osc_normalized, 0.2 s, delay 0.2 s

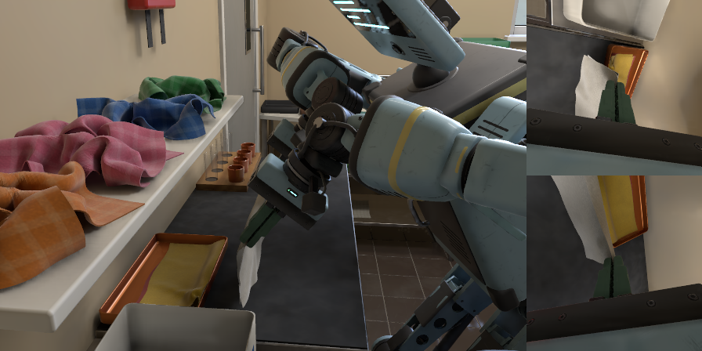R 458 56 161, 60 -14 -79, 77 -18 61, 2. L 510 267 159, 59 -14 -79, 77 -17 61, 2. Base. Camera 561 926 498, -10 -93 -34, -99 11 -1

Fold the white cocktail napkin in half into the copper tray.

[0.057, -0.014, -0.002, -0.016, -0.049, 0.000, 1.00, 0.055, -0.019, 0.004, -0.004, -0.044, -0.001, 1.00, 0.000, 0.000, 0.000]
